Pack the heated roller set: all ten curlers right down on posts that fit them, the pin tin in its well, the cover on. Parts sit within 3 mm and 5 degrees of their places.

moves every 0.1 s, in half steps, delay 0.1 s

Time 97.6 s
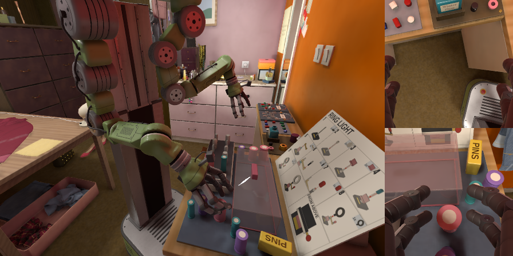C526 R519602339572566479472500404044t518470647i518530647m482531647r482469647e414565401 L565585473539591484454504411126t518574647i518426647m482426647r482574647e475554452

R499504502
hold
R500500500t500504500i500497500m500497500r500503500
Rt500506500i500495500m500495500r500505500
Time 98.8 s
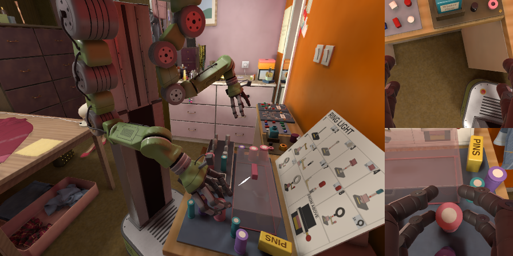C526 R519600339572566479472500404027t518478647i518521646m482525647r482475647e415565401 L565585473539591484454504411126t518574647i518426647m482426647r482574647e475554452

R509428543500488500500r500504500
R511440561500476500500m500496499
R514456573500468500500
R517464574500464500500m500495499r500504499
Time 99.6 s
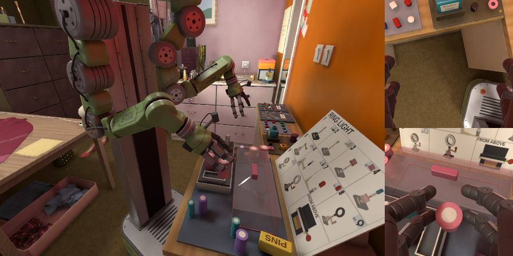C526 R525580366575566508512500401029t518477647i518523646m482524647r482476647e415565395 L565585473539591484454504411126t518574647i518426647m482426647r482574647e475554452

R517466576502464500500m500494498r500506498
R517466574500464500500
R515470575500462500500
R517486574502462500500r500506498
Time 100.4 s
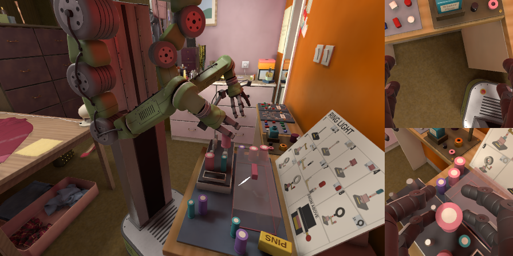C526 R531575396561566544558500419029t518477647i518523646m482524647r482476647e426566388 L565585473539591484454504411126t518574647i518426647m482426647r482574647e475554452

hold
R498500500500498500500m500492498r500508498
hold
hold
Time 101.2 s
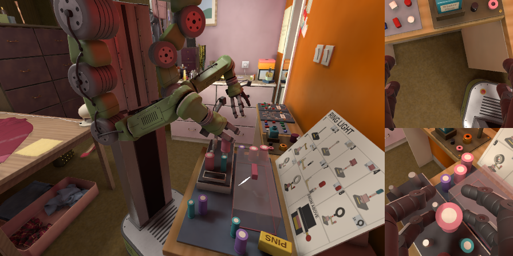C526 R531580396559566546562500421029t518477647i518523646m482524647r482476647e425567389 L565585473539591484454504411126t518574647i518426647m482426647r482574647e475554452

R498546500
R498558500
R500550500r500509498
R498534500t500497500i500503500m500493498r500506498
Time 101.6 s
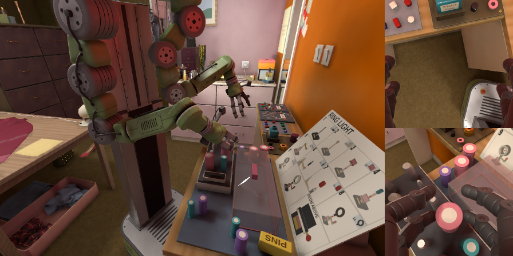C526 R531591396559566547562500421029t518477647i518523646m482524647r482476647e422567389 L565585473539591484454504411126t518574647i518426647m482426647r482574647e475554452

R498516500t500491500i500508500m500500499r500500499
Rt500491500i500509500m500503499r500497499
Rm500504499r500496499
Rm500505499r500495499
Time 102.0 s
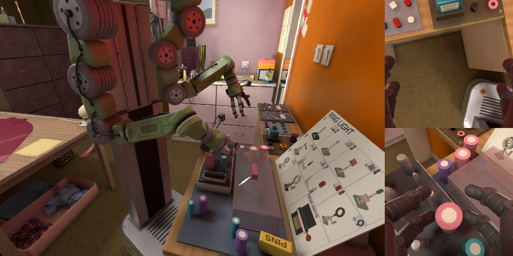C526 R531594396560566546562500421043t518470647i518529647m482525646r482475646e422567390 L565585473539591484454504411126t518574647i518426647m482426647r482574647e475554452

Rt500499500m500505500r500495500
Rm500505501r500496501
Rr500497501
hold
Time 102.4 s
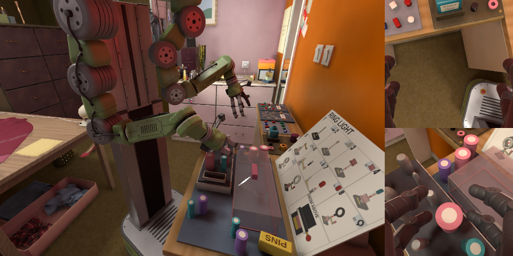C526 R531594396560566546562500421049t518468647i518532647m482532646r482468646e422567390 L565585473539591484454504411126t518574647i518426647m482426647r482574647e475554452

hold
R500482500
R499462494t500503500i500497500m500497500r500503500
R498452469499498502500t500505500i500495500m500495500r500505500
R498454443497496503500t500502500i500499500m500499500r500501500
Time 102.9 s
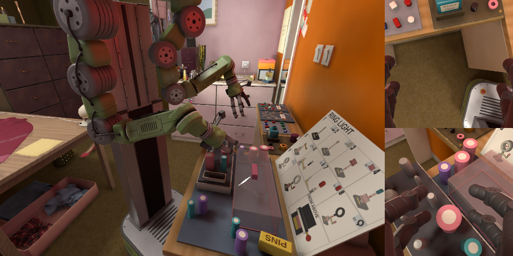C526 R531588395559566546562500421046t518469647i518531647m482531647r482469646e425567389 L565585473539591484454504411126t518574647i518426647m482426647r482574647e475554452

R498476420495494503500t500509498i500488497m500488497r500512497
R499502405495494505500t500502500i500498500m500498500r500502500
R499512399494494508500t500507498i500490498m500490498r500510498
R497512398494492508500t500497500i500503501m500503501r500496501
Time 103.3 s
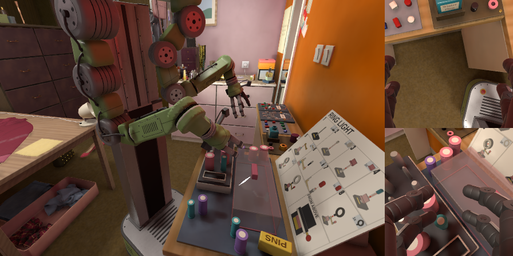C526 R531585377555569547565500424033t518475646i518524646m482524646r482476645e435567384 L565585473539591484454504411126t518574647i518426647m482426647r482574647e475554452

R497512398493492506500t500497501
R497512400493492506500
R496512402492492508500r500498501
R496512402492494508500
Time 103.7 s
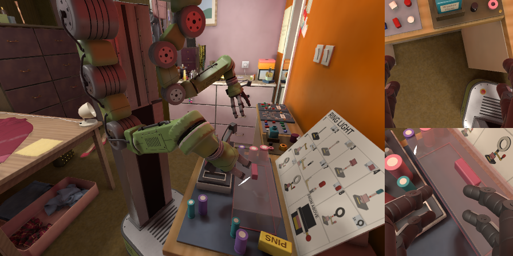C526 R530588357550573547569499428037t518473647i518526646m482526646r482474646e444565376 L565585473539591484454504411126t518574647i518426647m482426647r482574647e475554452

R495512400493494506500
R496512402493492506500
R496514402493492506500
R497516408491494506500
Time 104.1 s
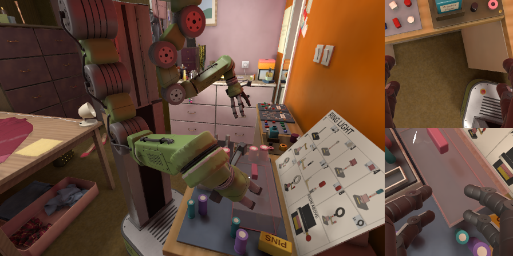C526 R529591335543577547573500432038t518473647i518526646m482526646r482473647e453560362 L565585473539591484454504411126t518574647i518426647m482426647r482574647e475554452

R497520433493496506500
R496522462495496503500
R498512484
hold
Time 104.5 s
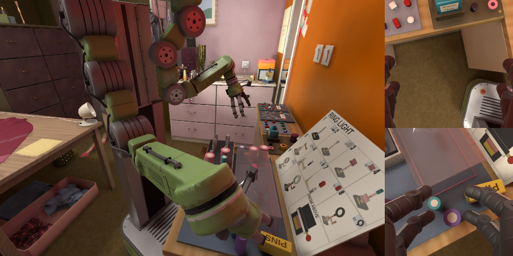C526 R529596319538580546577500436038t518473647i518526646m482527646r482473647e459555351 L565585473539591484454504412126t518574647i518426647m482426647r482574647e475554452

hold
L499500502
hold
hold
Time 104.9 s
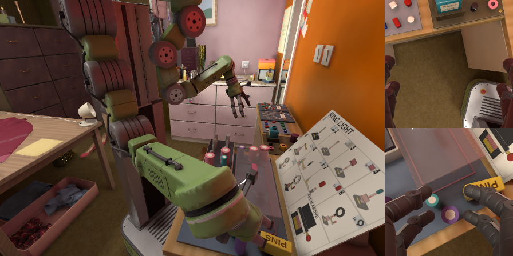C526 R529596319538581545576500435038t518473647i518526646m482527646r482473647e459555352 L565585473539591484454504411126t518574647i518426647m482426647r482574647e475554452

hold
hold
R499498502
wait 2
R500516502
R501532504500500502500
R499536504
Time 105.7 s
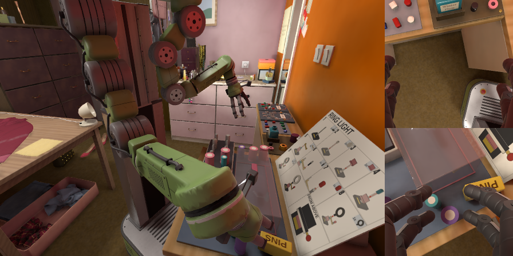C526 R529599319538581545576500435038t518473647i518526646m482527646r482473647e459555352 L565585473539591484454504411126t518574647i518426647m482426647r482574647e475554452

R499528502
R498516500
R498504500
hold
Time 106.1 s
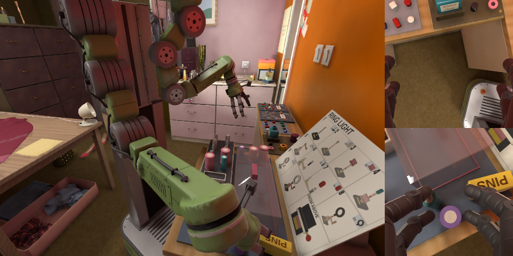C526 R529604319537581545576501435038t518473647i518526646m482527646r482473647e459555352 L565585473539591484454504411126t518574647i518426647m482426647r482574647e475554452

Rt500504500i500498501m500498501r500503500
Rt500506500i500496501m500496501r500505500
Rt500506500i500495500m500495500r500505500
Rt500505500i500494500m500494500r500505500
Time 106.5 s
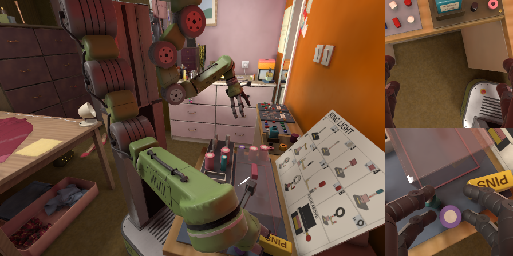C526 R529604319537581545576501435029t518478647i518523647m482524647r482477647e459555352 L565585473539591484454504411126t518574647i518426647m482426647r482574647e475554452

Rt500505498i500493498m500493498r500506498
Rt500511496i500484495m500484495r500515495
R499496502t500499500i500499500m500498500r500502500
R499480502t500497502i500504502
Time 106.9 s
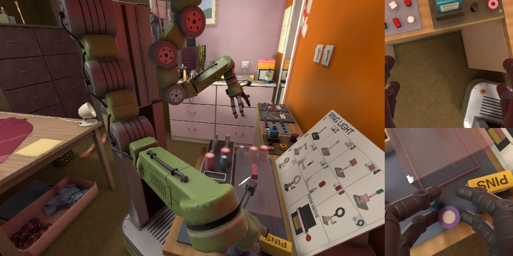C526 R529604319537581545576501435010t518486644i518512644m482520646r482480646e458555352 L565585473539591484454504411126t518574647i518426647m482426647r482574647e475554452

R500460502
R499432504r500503500
R499410511i500501500
R502408531m500497499
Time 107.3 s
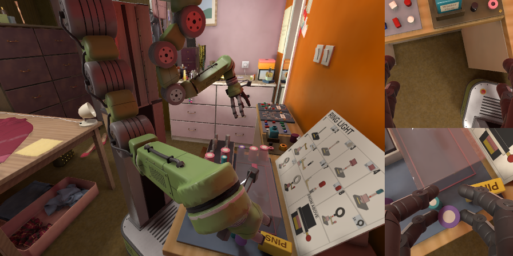C526 R529590320538581545576500435022t518481647i518519647m482521647r482479647e459554352 L565585473539591484454504411126t518574647i518426647m482426647r482574647e475554452

R504424557r500504499e499502521
R504448580m500496499e491514537
R504472596e488520549
R506488604m500496499r500504499
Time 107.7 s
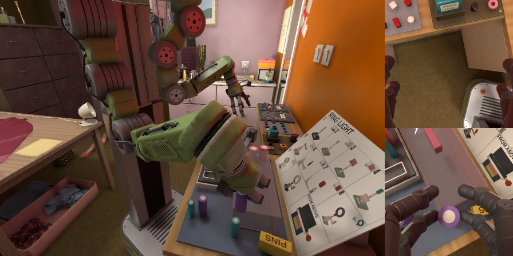C526 R530578336538581544576500435022t518481647i518519647m482521647r482479647e457557360 L565585473539591484454504411126t518574647i518426647m482426647r482574647e475554452

R506492606
R506494604r500505499
R506496604m500495499
R504496604m500495498r500505498
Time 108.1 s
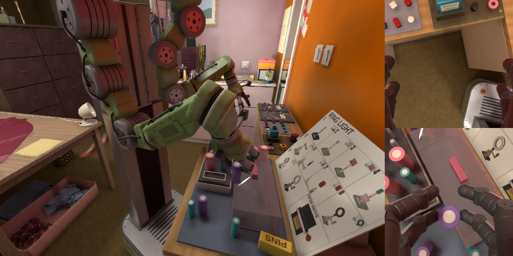C526 R532577356538581544576500435022t518481647i518519647m482521647r482480647e454560369 L565585473539591484454504411126t518574647i518426647m482426647r482574647e475554452

R503494602
R505494602m500494498r500505498
R505494602
R503496602
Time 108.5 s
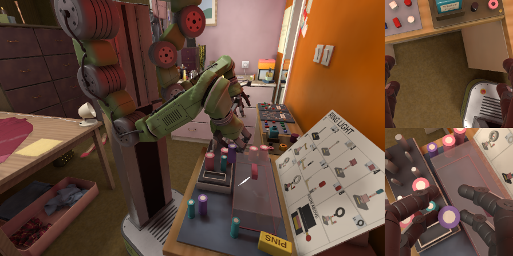C526 R533576381537581544576500435022t518481647i518519647m482521647r482480647e448563380 L565585473539591484454504411126t518574647i518426647m482426647r482574647e475554452

R503496602r500506498
R503496600
R503500594m500494498
R504508571m500493498
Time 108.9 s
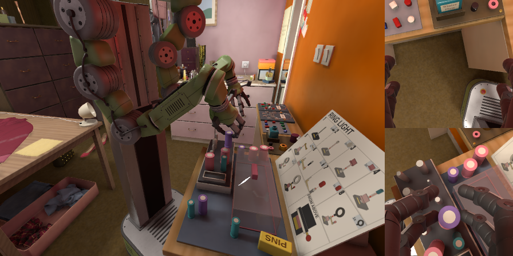C526 R534576403537581544576500435022t518481647i518519647m482521647r482480647e445564385 L565585473539591484454504411126t518574647i518426647m482426647r482574647e475554452

R501514543
R499510519
hold
Rm500493498r500506498
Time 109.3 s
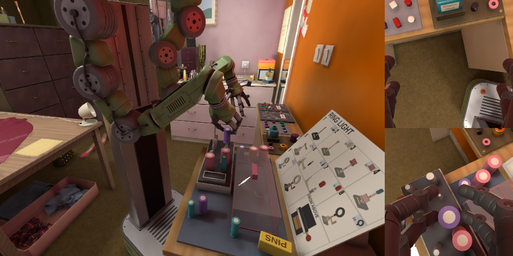C526 R535578409537581545576501435022t518481647i518519647m482520647r482480647e444564386 L565585473539591484454504411126t518574647i518426647m482426647r482574647e475554452

Rr500507498
Rm500492498
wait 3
Rm500492498
hold
hold
R498510499
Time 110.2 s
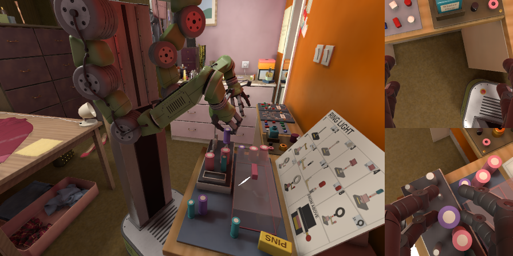C526 R535578409537581545576501435022t518481647i518519647m482520647r482480647e444564386 L565585473539591484454504411126t518574647i518426647m482426647r482574647e475554452

R498520499m500491498r500508499
R498524499
R498530500r500508498
R498546500
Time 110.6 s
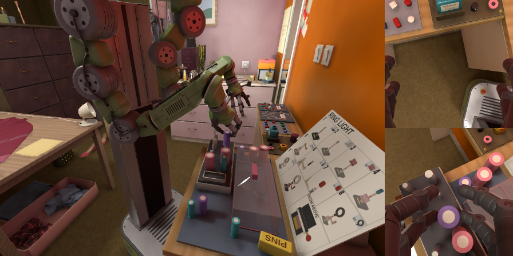C526 R535582409537581545576501435022t518481647i518519647m482520647r482479648e442565386 L565585473539591484454504411126t518574647i518426647m482426647r482574647e475554452

R498556500r500509497
R498550499
R498534499t500498500i500502500m500493497r500507497
R498516500t500492500i500508500m500500498r500501498
